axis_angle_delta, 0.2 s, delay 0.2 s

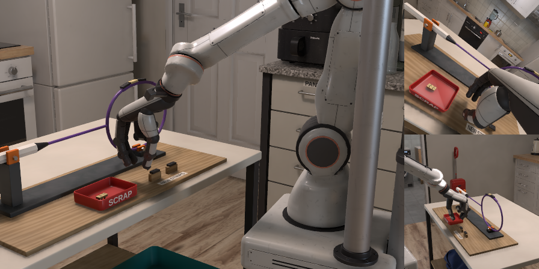R 513 69 83, 1 1 -100, 99 -16 1, 31, tips 21 40 177, 34 93 178, 9 93 178, -14 57 93, -30 55 85. Base. Camera -267 1285 585, 42 -86 -29, -90 -44 1

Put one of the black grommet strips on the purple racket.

position: -1.1 -6.0 -2.0; rotation: -0.94 0.17 -0.30 0.6; gripper: 3.2; thumb: 0.0 0.0 0.0; index: 0.0 0.0 0.0; middle: 0.0 0.0 0.0; ring: 0.0 0.0 -0.1; little: 0.0 0.0 0.0
